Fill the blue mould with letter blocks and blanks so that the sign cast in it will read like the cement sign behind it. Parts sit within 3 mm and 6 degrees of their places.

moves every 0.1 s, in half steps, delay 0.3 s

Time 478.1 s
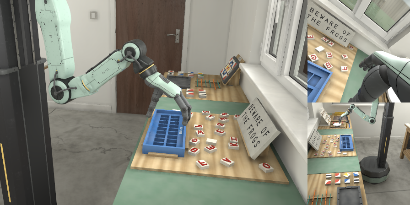C519 R518599494500600500596500473115t519487648i527625649m505626650r484626645e418586523

hold
Rm500498500
Ri497500500m500477498r500488501
Ri495500500m501448482r500451492
Ri493500499m502437455r502431465
Rm502456451r503443438
Rm502482466r504475446
Rm501496487r501495472
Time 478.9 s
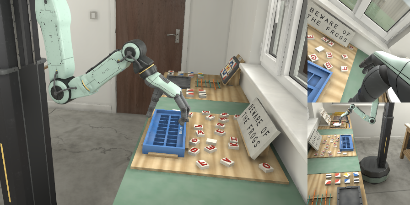C519 R518599494500600500596500473105t519487648i524625649m505597645r484605646e418586523

Rm500498492r500500492
Ri500501500m500500494
R506504499500498500500t500503501i500497500m500500496
R515512499500496500500t500507501i500493500
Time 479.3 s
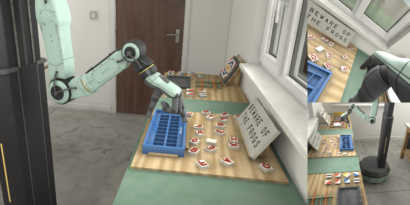C519 R518599494500600500596500473081t520487647i520621650m508553595r487549582e418586523

R539522497502494499500t500510501i500491500
R571532495502488499500t500511500i500491500
R597538494502484499500t500510500i500491500
R608540493504482498500t500510500i500490500
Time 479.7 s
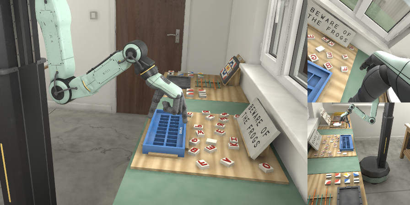C519 R519600494500600500597500474075t520490648i520616650m508553590r487549580e419586523

R612540494503482496500t500510500i500495500
R611538492503484496500t500510500i500495500
R606536494503484496500t500504500i500496500
R601534494501484497500t500503500
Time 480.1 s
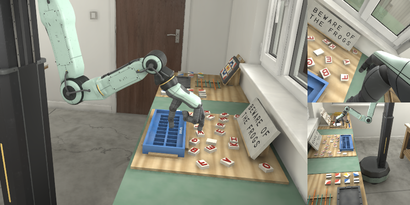C519 R539608493499600502599501485055t520504649i520604650m508553590r487549580e433584518

R594532493500486496500t500505500i500494500m500500499r500500499
R584528496502488495500t499500500i500499500m500499500r500499500
R577528495503488496500t499500500i500499500m500500501r500499500
R571524495501488497500i500502500m500500501r500500501
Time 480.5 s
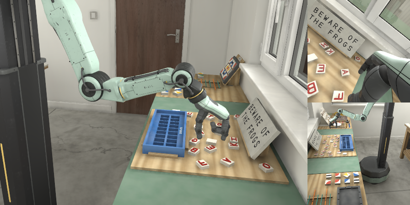C519 R562617491499600504600501498044t520512649i520599650m508553590r487549580e453577512

R560520496501490497500t500501500
R552518498501492497500
R549518497501494497500
R549518497501494497500
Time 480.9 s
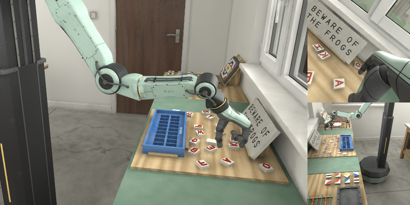C519 R580623490500600506600500508041t519514649i520597650m508552590r487548580e469568507

R540518496501494497500r500500499
R534516497499494498500
R526514499499496498500
R513506500
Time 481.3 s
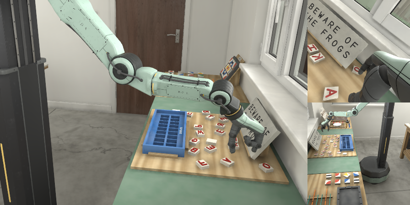C519 R591627490500600507599499514041t519515649i520598650m508552590r487548580e481557503

hold
hold
hold
hold
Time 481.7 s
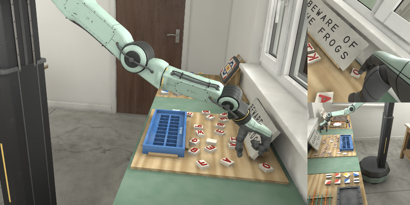C519 R597630489500600507599499517041t519515649i520598650m508552590r487548579e490547500

hold
Re498508501
Re496514502
Re496518502
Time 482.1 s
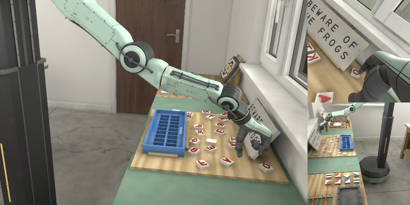C519 R597630489500600507599498517041t519515649i520598650m508552590r487548579e489547500

Re495522503
Re494526501
Re494528501
R500498500e494530501
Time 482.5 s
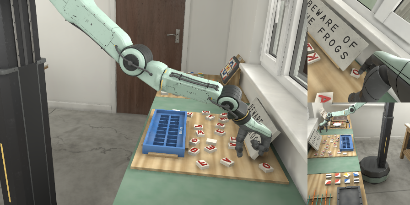C519 R597630489501600507599498517041t519515649i520598650m508552590r487548579e489550501

Re494534501
Re495536503
Re496536502
Re496536502
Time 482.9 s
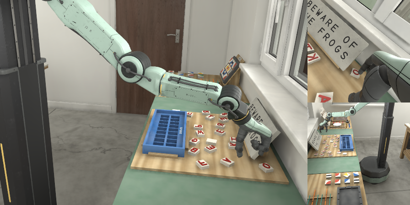C519 R597630489501600507599498517041t519515649i520598650m508552590r487548579e487556501

Re498538501
Re498540501
Re500540500
Re500540500
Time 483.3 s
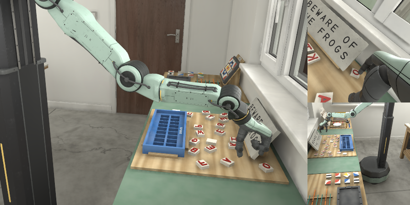C519 R597630489501600507599498517041t519515649i520598650m508552590r487548579e486564502

Re502538499
Re502536499
Re504534498
Re504534498
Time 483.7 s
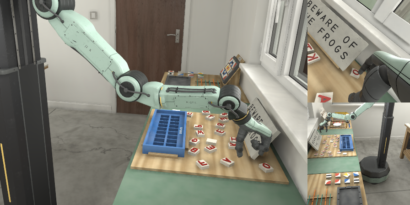C519 R597630489501600506599498517041t519515649i520598650m508552590r487548579e485574502

Re505534497
Re505534497
Re505534497
Re505532497
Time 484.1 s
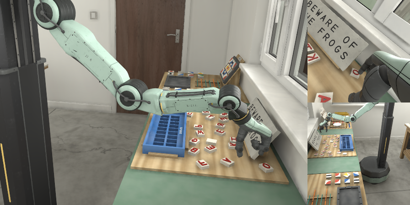C519 R597630489501600506599498517041t519515649i520598650m508552590r487548579e486582502

Re507530497
Re507530497
Re507530497
Re510528498
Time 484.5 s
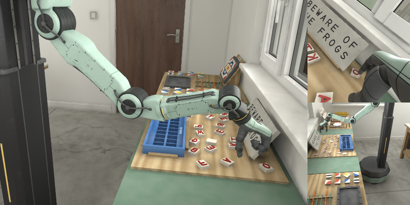C519 R597630489501600506599498517041t519515649i520598650m508552590r487548579e487590501

Re510528498
Re510528498
Re510528498
Re510528498
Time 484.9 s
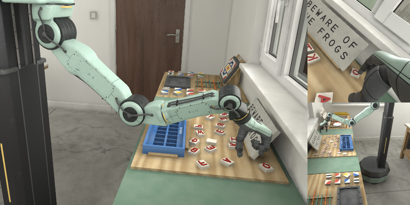C519 R597630489501600506599498517041t519515649i520598650m508552590r487548579e488596501

Re510528498
Re512526497
R500500500e512526497
Re510522498
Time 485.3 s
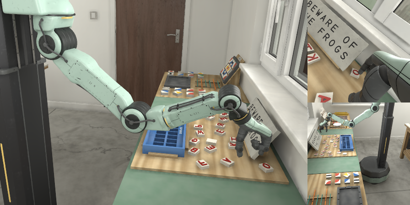C519 R597630489501600506599498517041t519515649i520598650m508552590r487548579e490603500

Re507518497
Re507516497
Re507514497
Re505512497
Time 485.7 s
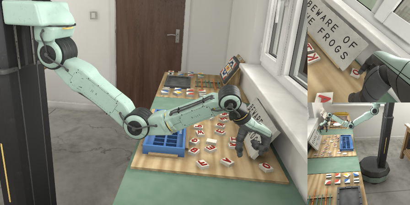C519 R597630489501600507599498517041t519515649i520598650m508552590r487548579e493609499

R500502500e505510497
Re504510498
hold
Re502506499
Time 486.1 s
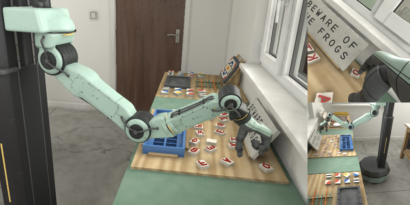C519 R597630489501600507599498517041t519515649i520598650m508552590r487548579e494612499

hold
hold
hold
hold
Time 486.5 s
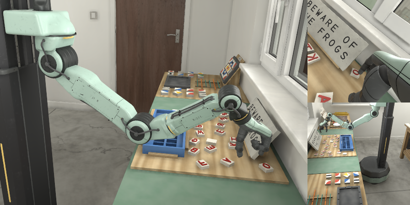C519 R597630489501600507599498517041t519515649i520598650m508552590r487548579e495614499

R500502500500498500500
R503502501500496500500
R523508502502490499500
R544514504503484501500
R550526503503484501500
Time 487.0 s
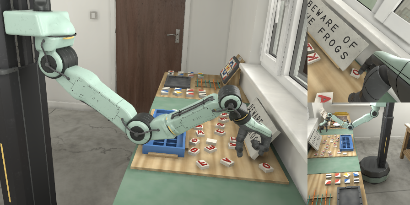C519 R597630489501600507598498517041t519515649i520598650m508552590r487548579e495614499

R546540503502488499500
R538544502501492497500
R523528502501496497500
hold
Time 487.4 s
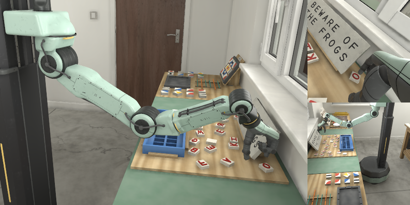C519 R604634490499600508596499527041t519515649i520598650m508552590r487548579e500605497

hold
R500500500
Rt500501500i499498500
R511504504t500505500i499495500
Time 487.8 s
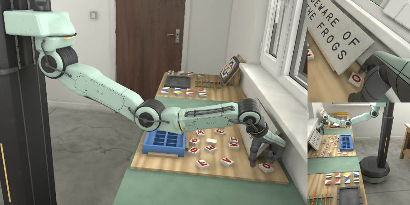C519 R610640490499600509595498531041t519515649i520598650m508552590r487548579e503599497

R519510507500498500500t500508500i500492500
R521514508t500511500i500490500
R520516506t500511500i501489500
R513514505t500510500i501489500
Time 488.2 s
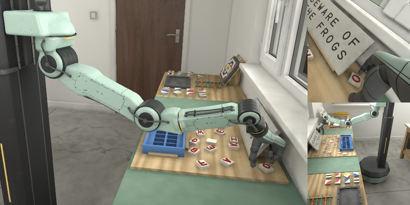C519 R611640490499600509595498531039t519516649i519595650m508552590r487548579e503599497

R507512501t500510500i500494500
Rt500503500i500494500
R502504499t500500499i500498499
Rt501504499i501494499m500500498r500500499
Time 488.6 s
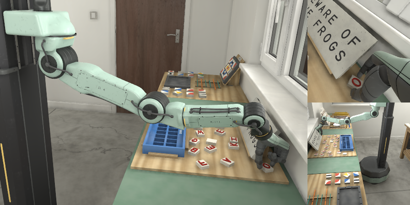C519 R615644492499600509595498532019t519529649i520583650m508552590r487548579e506592497

R500502500t501509498i501491498m500499496r500500496
Rt501511498i502490498
Ri501491498m500500496r500500496
R497500499t500511498i501489498m500500496r500500497
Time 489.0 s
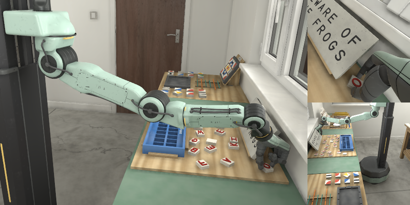C519 R615644492499600509595498531016t519531649i520580650m508552590r487548579e506591497

R496496500m500500496r500500497
R489492496i502489497m500500496r500501497
R481486492
R466478489t501511497m500500496r500501497
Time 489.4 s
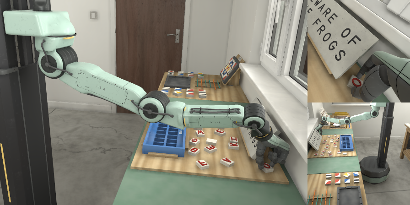C519 R615644492499600509595498531015t519532649i520580650m508552584r487548574e506591497

R456472487
R451466486m500501497r500501497
R450462484
R457464485
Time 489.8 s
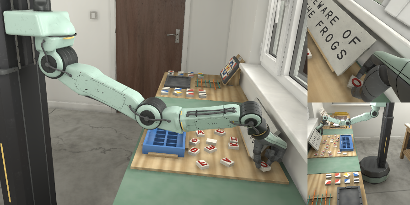C519 R611641490500600509595498531015t519532649i521579650m508552580r487549571e503599497

R469470490t502511498m500501499r499501499
R480478496
R489486496
hold
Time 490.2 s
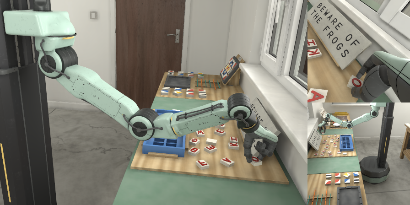C519 R600633487500600509595497531015t519532649i521579650m508553577r487550568e497608495

hold
hold
hold
hold
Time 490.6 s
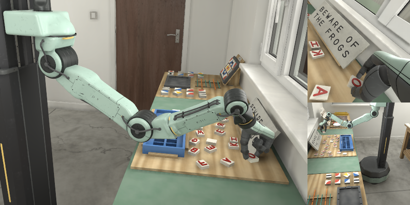C519 R597630486500600509595498531016t519532649i521579650m508554576r486551567e497609494

Re498498501
Re496494502
R500502500e495492503
Re495488503
Re493486503
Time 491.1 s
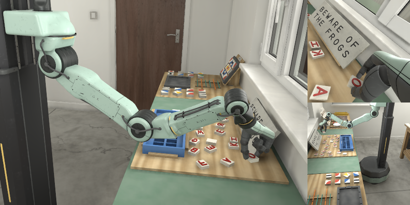C519 R597630486499600509595498531016t519532649i521579650m508554576r486551567e497609494

Re493484503
Re491482504
Re491480504
Re491478504
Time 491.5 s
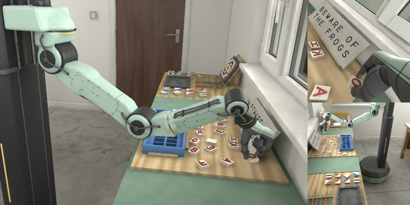C519 R597630486499600509595498531016t519532649i521579650m508554576r486551567e496606494

Re490478502
Re491476504
Re491476504
Re493474503
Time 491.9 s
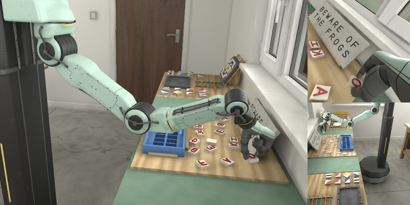C519 R597631486499600509595498531016t519532649i521579650m508554576r486551567e494601495

Re493474503
Re493474503
Re493474503
Re493472503
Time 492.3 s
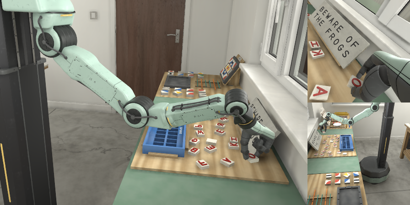C519 R597630486499600509595498531016t519532649i521579650m508554576r486551567e492595496

Re493470503
Re495468503
Re495468503
Re495468503
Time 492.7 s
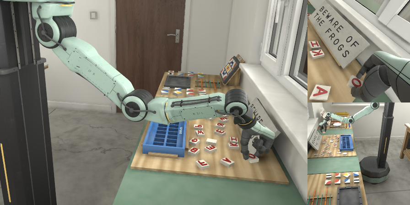C519 R597631486499600509595498531016t519532649i521579650m508554576r486551567e491589496

Re496468502
R500498500e496468502
Re496466502
Re498468501
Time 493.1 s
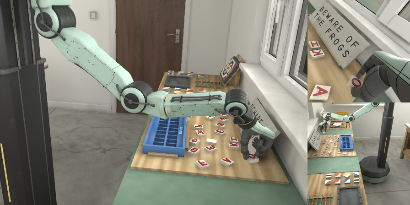C519 R597631486499600509595498532016t519532649i521579650m508554576r486551567e490581496

Re498476501
Re498484501
R500498500e498488501
Re498492501
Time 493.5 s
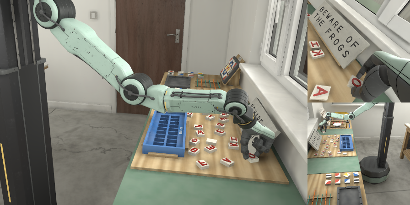C519 R597631486499600509595498531016t519532649i521579650m508554576r486551567e490574496

hold
hold
hold
R494498507500498500500
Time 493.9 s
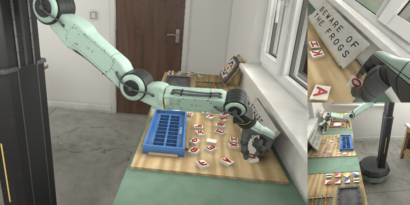C519 R597630486499600509595498531016t519532649i521579650m508554576r486551567e490571497

R488498521500494500500
R471498551499486498500
R455500579499478498500
R443500595501472497500
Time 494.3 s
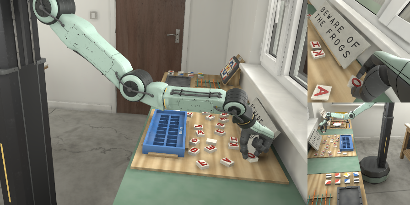C519 R596630487499600509595498533016t519532649i521579650m508554576r486551567e489572497

R440500602501468497500
R439502604501468497500
R440500603501468497500
R439500604501468497500
